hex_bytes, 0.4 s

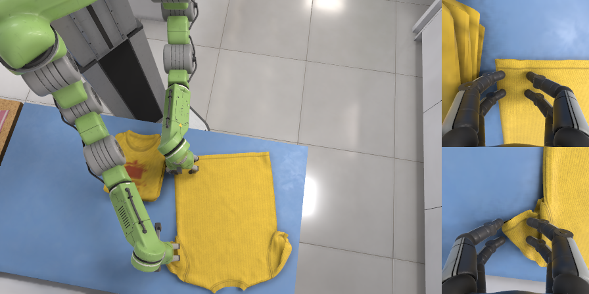R -201 1181 -6, 0 100 0, 100 0 5, 38, tips 18 -27 146, 18 27 147, -18 27 147, -18 -27 147. L -146 1183 295, 0 100 0, 100 0 4, 34, tips 18 25 147, 18 -25 147, -18 -24 146, -18 25 147. Base. Camera 2000, -1 95 30, 100 1 0

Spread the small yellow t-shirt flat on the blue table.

80880081D800800800B278008008008008008008008008008008008007FE801812800800800BA18008008008008037F2800800800800800800800800800
